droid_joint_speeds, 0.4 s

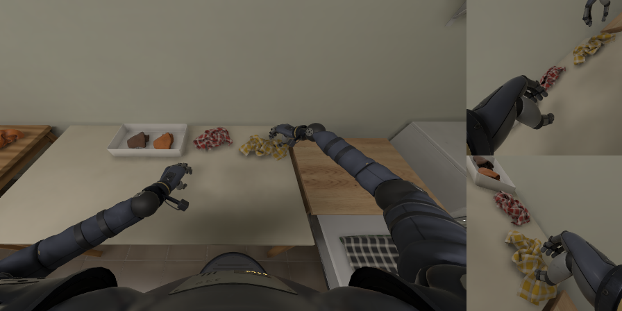R joints 49 39 -57 68 80 -35 -25, 679 -219 950, 18 15 -97, 79 57 24, 40, tips 15 20 124, 21 74 125, 4 74 125, -13 75 121, -27 76 110. L joints 4 56 -43 127 -9 -46 62, 452 195 961, 36 -9 -93, -90 22 -38, 39, tips 15 -20 125, 21 -74 126, 4 -74 126, -13 -74 122, -28 -77 110. Torso joints 832. Base. Head 0 52. Camera 126 0 1537, 62 0 -79, 0 -100 0

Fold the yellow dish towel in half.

[0.11, -0.09, 0.04, -0.25, -0.35, -0.37, 0.30, 0.59, 0.000, 0.000, 0.000, 0.000, 0.000, 0.000, 0.000, 0.000, 0.000, 0.000, 0.000, 0.000, 0.000, 0.000, 0.000, 0.00, 0.00, 0.00, -0.01, 0.00, 0.00, 0.00, 0.59, 0.000, 0.000, 0.000, 0.000, 0.000, 0.000, 0.000, 0.000, 0.000, 0.000, 0.000, 0.000, 0.000, 0.000, 0.000, 0.002, 0.000, 0.000, 0.000, 0.00, 0.00]
